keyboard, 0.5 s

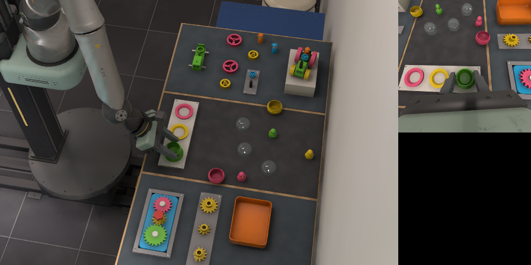R -108 1468 885, 62 78 -5, -8 0 -100, 43. Base. Camera 1514, -2 84 54, 100 2 0

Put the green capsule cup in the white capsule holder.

> f13 x3
